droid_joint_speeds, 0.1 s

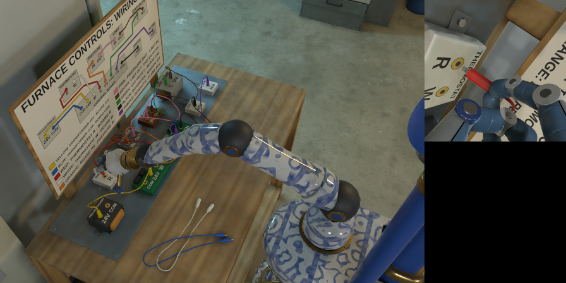R joints -8 55 -2 76 12 -4 -9, 820 82 922, 79 6 -61, 60 5 79, 12, tips 0 29 103, 7 -1 141, -6 -1 140. Torso joints 537. Base. Camera 138 685 2071, 26 -58 -77, -91 -41 1

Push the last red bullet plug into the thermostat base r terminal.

[0.03, 0.04, 0.03, 0.00, -0.02, -0.05, -0.01, 0.90, 0.000, 0.000, 0.000, 0.000, 0.000, 0.000, 0.000, 0.000, 0.000, 0.000, 0.000, 0.000, 0.00]
